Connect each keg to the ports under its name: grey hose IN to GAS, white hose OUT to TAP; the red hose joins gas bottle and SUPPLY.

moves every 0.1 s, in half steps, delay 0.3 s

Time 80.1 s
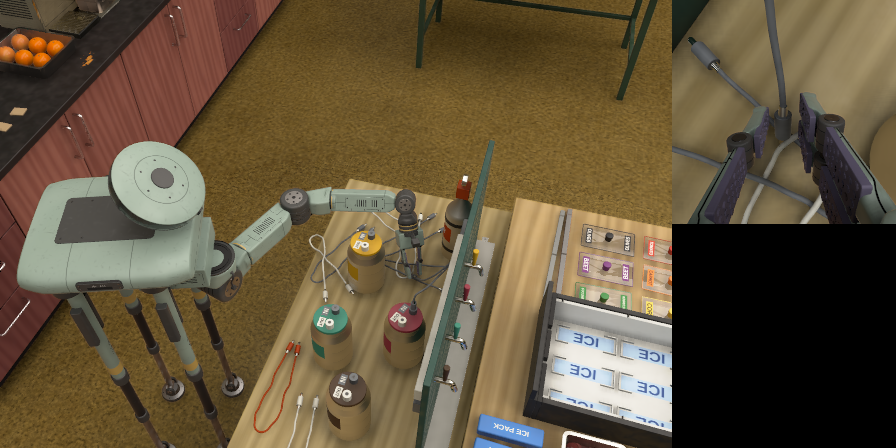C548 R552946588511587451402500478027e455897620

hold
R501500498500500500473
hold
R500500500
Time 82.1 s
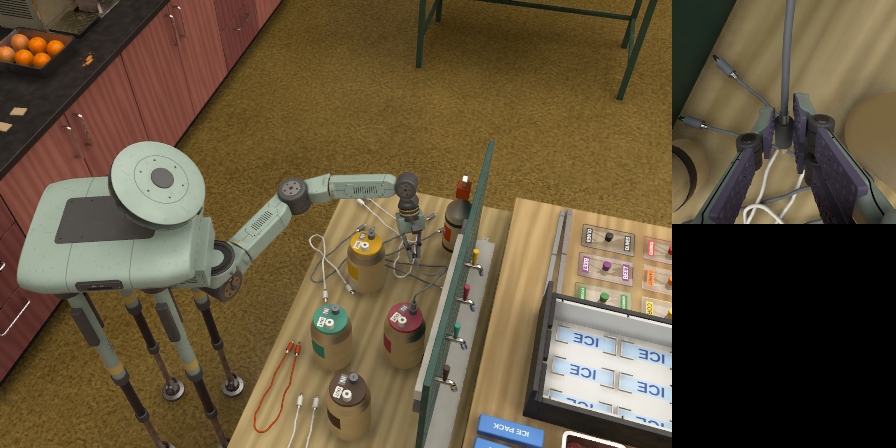C548 R550916590512594469402507483016e455874615

R501390492528504487500e498440465
R500390489528508487500e500452466
R500394489527510487500e503462469
R501396485524514483500e500464472
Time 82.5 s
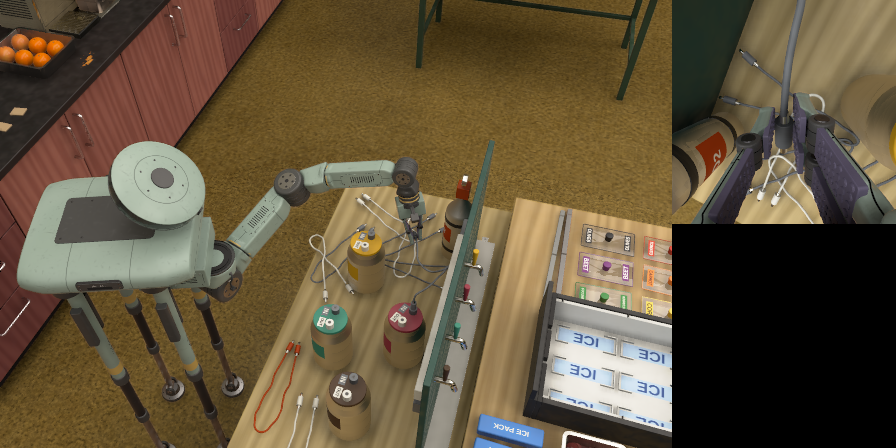C548 R550892589517598489402516488016e455859608

R498394482522518481500e499470476
R498400478520522480500e494474481
R499406476519526479500e497480486
R498414471514532480500e495484492
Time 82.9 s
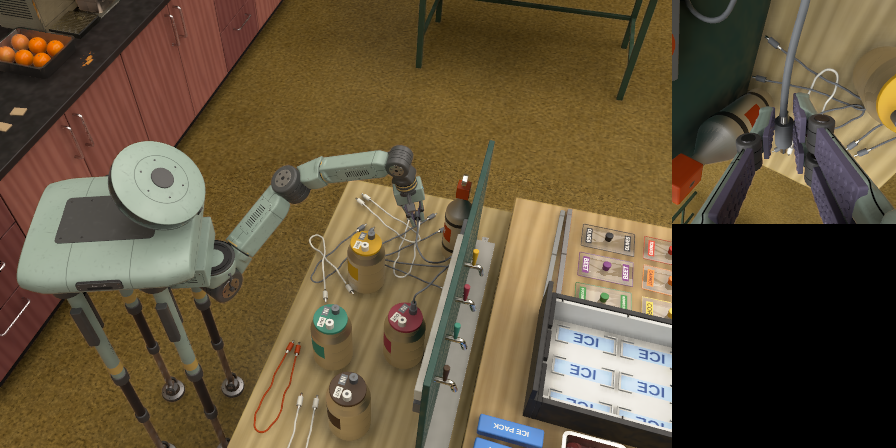C548 R550868586529596506404529502016e455851601

R495424464510540480500e494492500
R493438457506546483500e500504504
R492452454503550486500e504510506
R492468448502552490500
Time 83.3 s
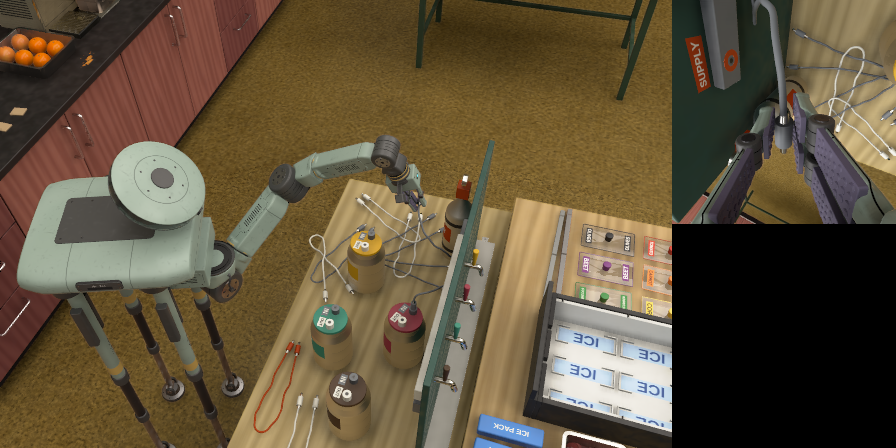C548 R549848580545589509413541527016e454847599

R490482443502556494500
R488494437503558499500
R486506437503558503500
R485516432504558506500
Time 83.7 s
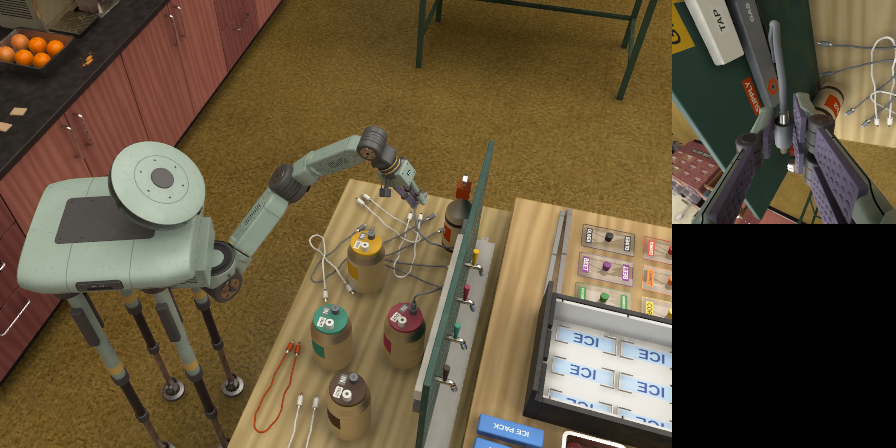C548 R548839569554584493434547558016e455849600

R484524430508556507500
R485532426512554509500
R485538426514550509500
R485546421516548508500
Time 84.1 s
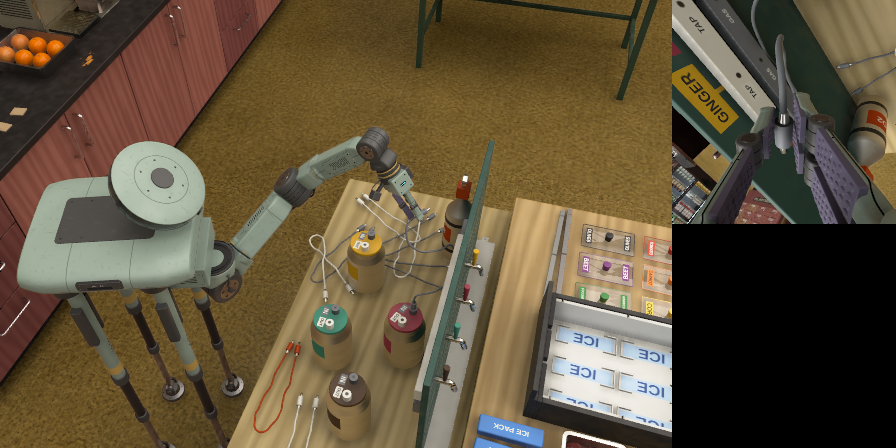C548 R544841554544586474464544582016e460852596

R485550421519546505500
R488554420522542504500
R491560422525538503500
R496568421525534501500
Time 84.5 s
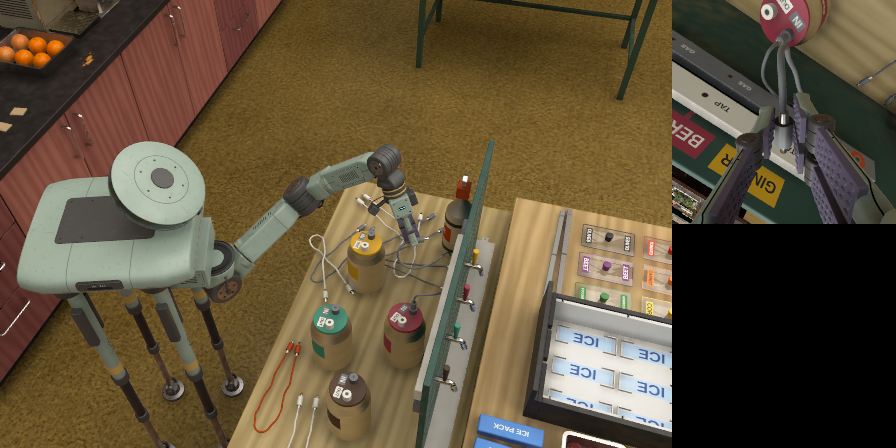C548 R541851535526592471500530595016e467855588

R501570423522528498500
R510570435518520498500
R517564449513514499500
R519552467507508498500
